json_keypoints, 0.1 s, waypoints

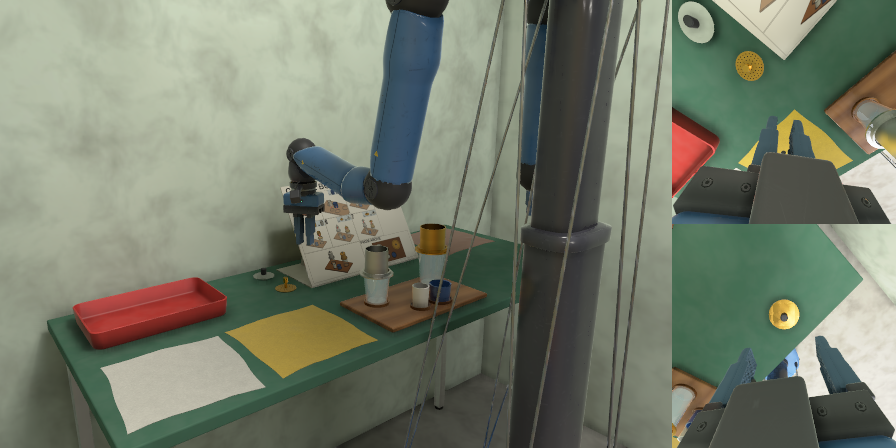R 215 -481 178, 0 0 -100, -65 -76 0, 76. L 468 208 162, -1 0 -100, -84 -54 1, 18. Base. Camera -635 949 552, 77 -59 -26, -61 -79 -1
{"right": {"points": [215.1, -480.7, 297.8, 246.2, -444.4, 177.6, 184.0, -517.8, 177.9]}, "left": {"points": [468.5, 208.6, 282.4, 451.8, 198.0, 162.5, 483.8, 218.3, 162.3]}, "base": [0.0, 0.0, 0.000]}

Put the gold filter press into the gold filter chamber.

{"right": {"points": [215.6, -480.0, 297.9, 246.6, -443.7, 177.8, 184.5, -517.1, 178.1]}, "left": {"points": [530.7, 219.6, 244.8, 513.1, 212.3, 124.9, 548.1, 226.8, 124.8]}, "base": [0.0, 0.1, 0.000]}
